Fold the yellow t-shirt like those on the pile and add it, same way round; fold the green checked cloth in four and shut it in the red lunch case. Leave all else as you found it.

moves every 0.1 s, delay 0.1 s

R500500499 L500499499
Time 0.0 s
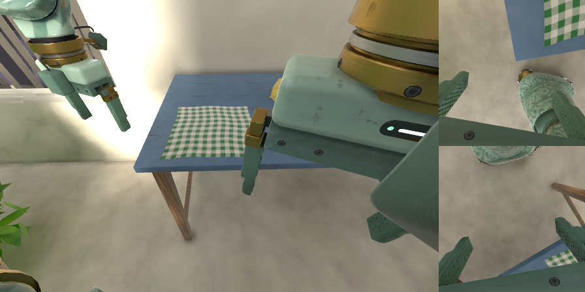C544 R524540270499600501408499539110e594501257 L437554325500600500592500462110e389489271 E522544

R502500498
R505499497
R512499495 L500500500
R519500492
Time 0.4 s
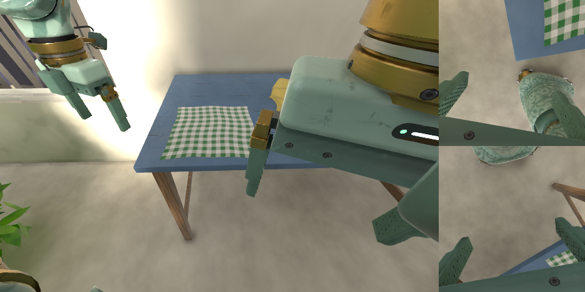C544 R526540269499600501408499539110e596502255 L437554325500600500592500462110e389489271 E522544

R526500489
R532499486
R539499483
R544500481
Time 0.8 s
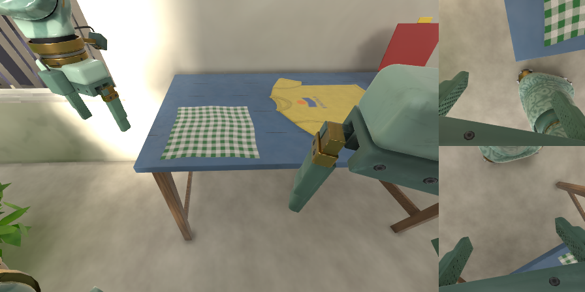C544 R537540264499600501408499539110e604503249 L437554325500600500592500462110e389489271 E522544

R548500480
R550499478
R551499478
R552499478
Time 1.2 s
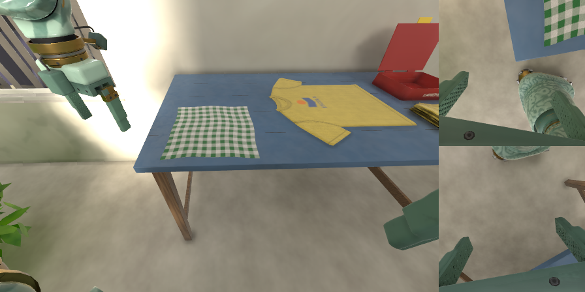C544 R558540255499600501408498539110e620507231 L437554325500600500592500462110e389489271 E522544

R551499478
R548499479
R542499482
R535499485
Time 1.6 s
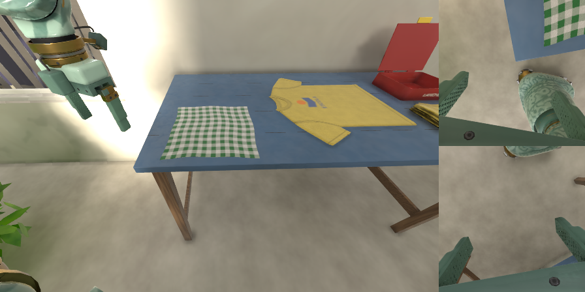C544 R581540246499600501408498539110e630516201 L437554325500600500592500462110e389489272 E522544

R529499488e498501465
R520500492e494491467
R510499495e494489477
hold
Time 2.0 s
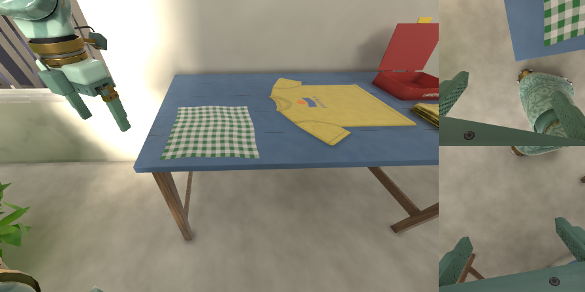C544 R590540242499600501408499539110e629516190 L437554325500600500592500462110e389489272 E522544

R501499500
hold
hold
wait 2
E494498
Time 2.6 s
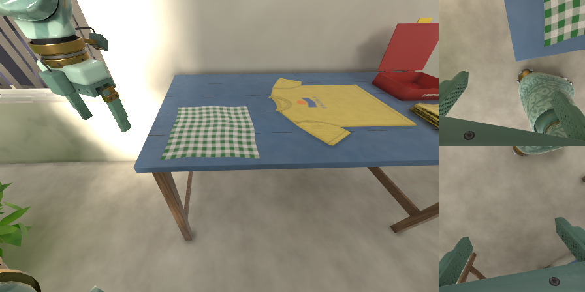C544 R590540242500600501408499539110e628515188 L437555325500600500592500462110e389489272 E522544

E474489
E445476
E422466
E418464
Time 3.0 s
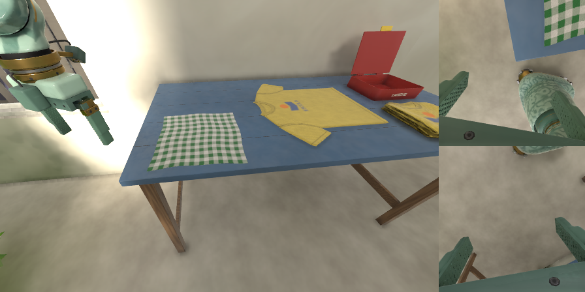C540 R586542257500600501402499522110e634516210 L421556312500600500598500479110e383490250 E512540

E438473
hold
hold
hold
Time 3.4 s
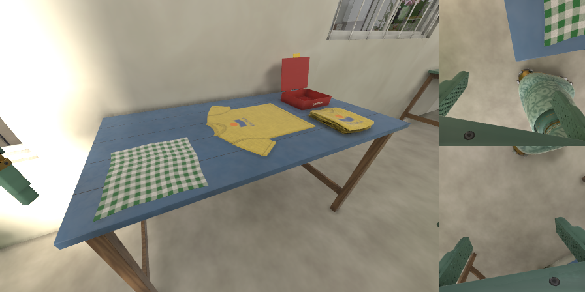C535 R579544273499600501400499501110e635518237 L405558292500600500600500500110e381492224 E500534

hold
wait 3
E500512
E500538
E500571
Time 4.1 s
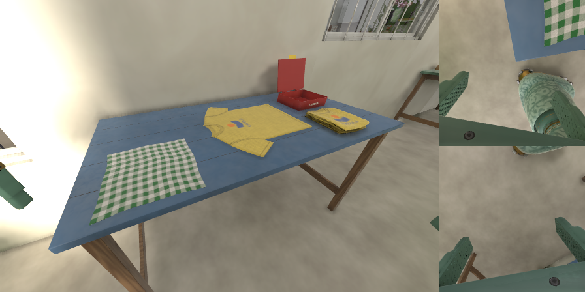C536 R578543274499600501400499500110e635518238 L405558292500600500600500500110e381492224 E500536

E500596
E500604
E500589
E500558
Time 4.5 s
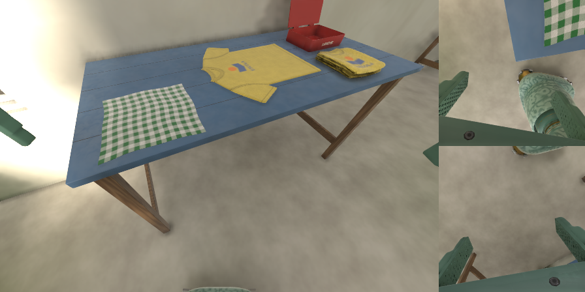C554 R578537277499600501400499501110e635511242 L405551296500600500600500500110e381485228 E500554

hold
hold
hold
hold
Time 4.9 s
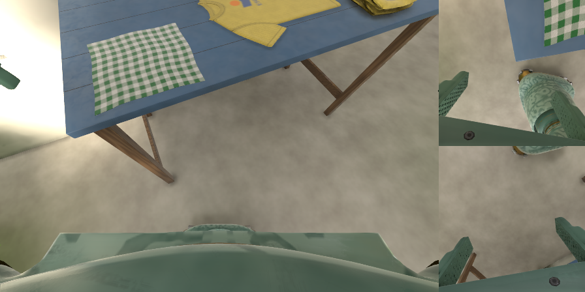C566 R579533281499600501400499501110e635508245 L405548299500600500600500500110e381482231 E500566

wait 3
B501499500
B502497501
B504495502
B506493503
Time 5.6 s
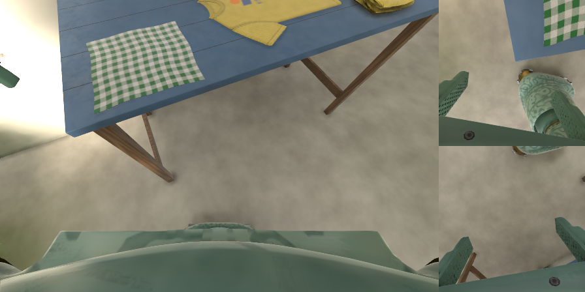C566 R579533281500600501400500501110e635508245 L405548299500600500600500500110e382482232 E500566

R500500500 B507491504
B509489505
B511486506
B512484507
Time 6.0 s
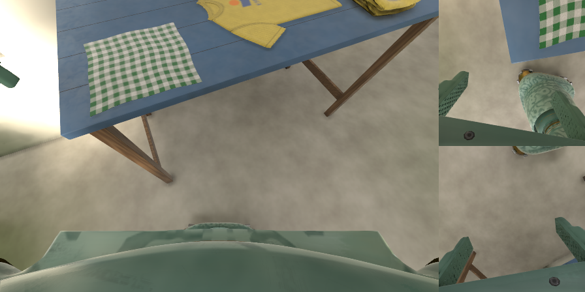C566 R578533281500600501400500501110e635508245 L405548299500600500600500500110e381482231 E500566

B514483508
B515481509
B517479509
B518477510
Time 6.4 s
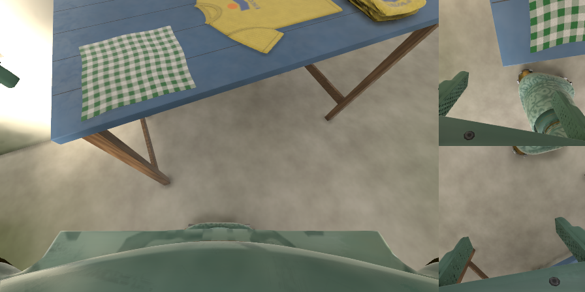C566 R579533281500600501400500501110e636508246 L405548299500600500600500500110e383482232 E500566

B519476511
B521474512
B522472512
B523471512
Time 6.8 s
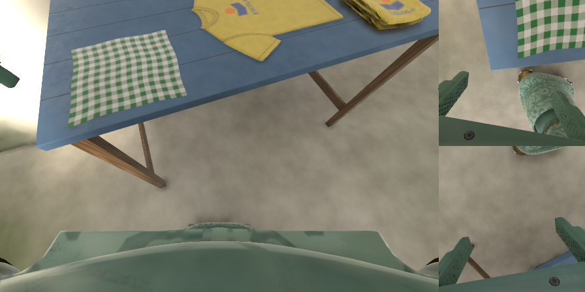C566 R578533281500600501400500501110e636508247 L405548299500600500600500500110e383482232 E500566

B524470513
B525469514
B526468514
B527467514
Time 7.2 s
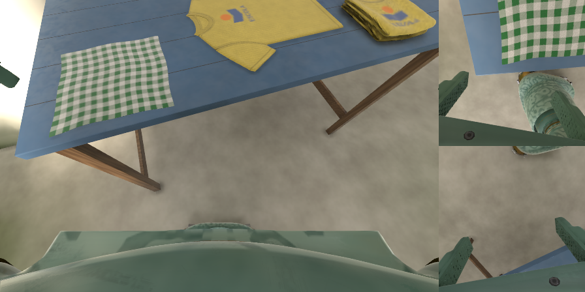C566 R578533281500600501400500501110e636508247 L405548299500600500600500500110e383482232 E500566

B528465515
B528465516
B529465516
B530464516
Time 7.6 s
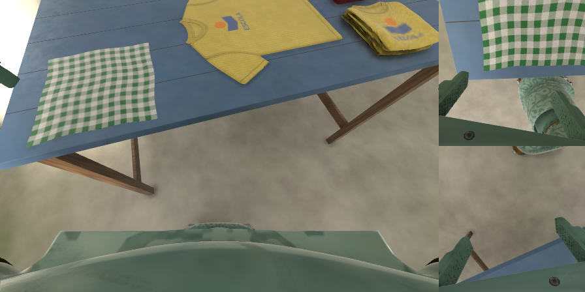C566 R578533281499600501400499501110e634508245 L405548299500600500600500500110e381482231 E500566

B529464516
B529463516
B529463516
B530463516
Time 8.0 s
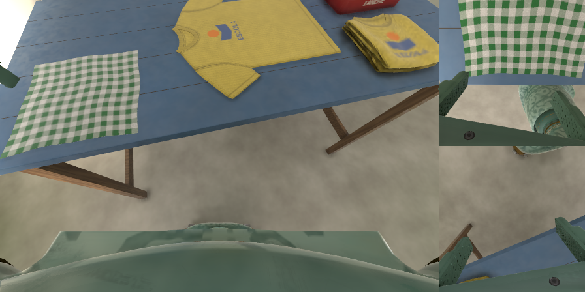C566 R578533281500600501400500501110e636508247 L405548299500600500600500500110e383482232 E500566

B530464516
B529464516
B529464516
B529464515
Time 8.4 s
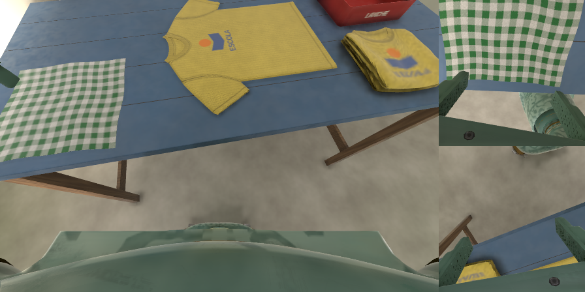C566 R578533281500600501400500501110e636508247 L405548299500600500600500500110e383482232 E500566

B528465515
B527466515
B527467515
B526468514
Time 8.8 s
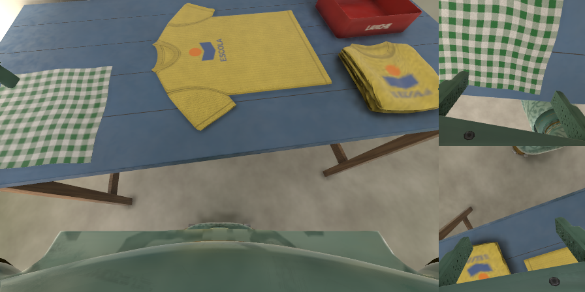C566 R578533281499600501400499501110e636508247 L405548299500600500600500500110e383482232 E500566

B526468514
B525469513
B523471513
B521473512
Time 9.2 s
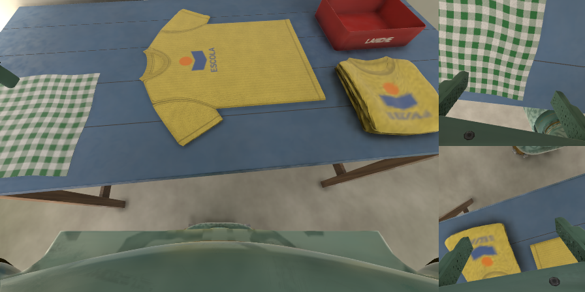C566 R578533281499600500400499501110e636508247 L405548299500600500600500500110e382482232 E500566

B521474512
B520475511
B518477510
B517479509
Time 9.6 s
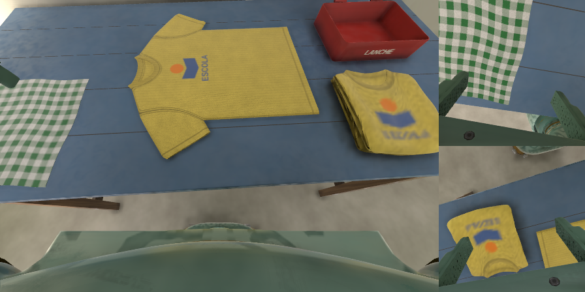C566 R578533281499600501400499501110e634508245 L405548299500600500600500500110e381482231 E500566

B516481508
B514483507
B512485507
B510487506
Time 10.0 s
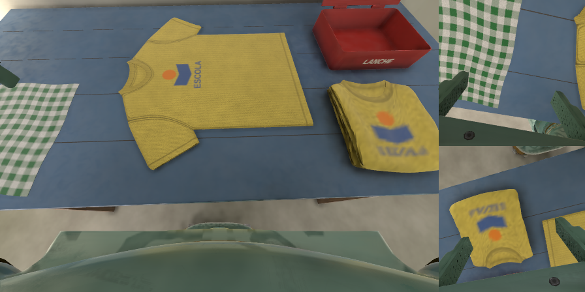C566 R578533281499600500400499501110e635508246 L405548299500600500600500500110e382482231 E500566

B509488505
B508490504
B506493503
B504495502
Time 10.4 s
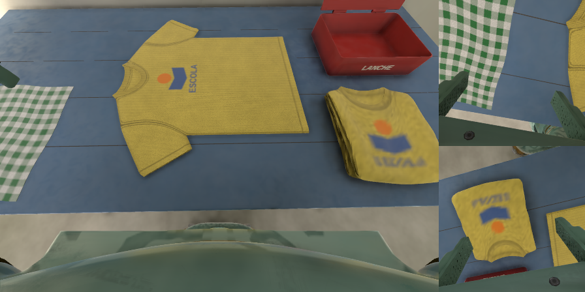C566 R578533281499600500400499501110e635508245 L405548299500600500600500500110e381482231 E500566

hold
hold
hold
E500499
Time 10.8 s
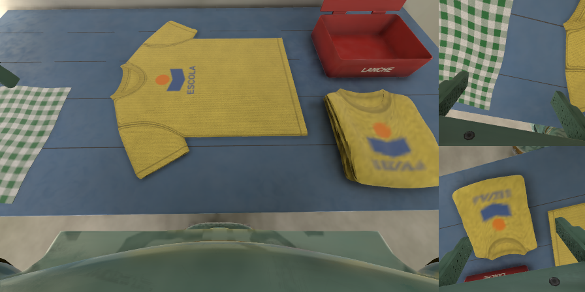C566 R578533281499600501400499501110e635508245 L405548299500600500600500500110e381482231 E500566

E500485
E500458
E500426
E500403
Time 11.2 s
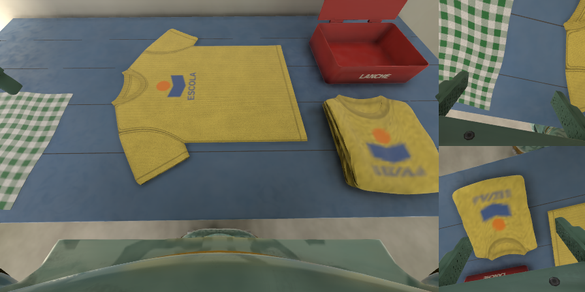C561 R578535279499600501400499501110e635509243 L405549297500600500600500500110e381483230 E500561

E500400
E500418
hold
hold
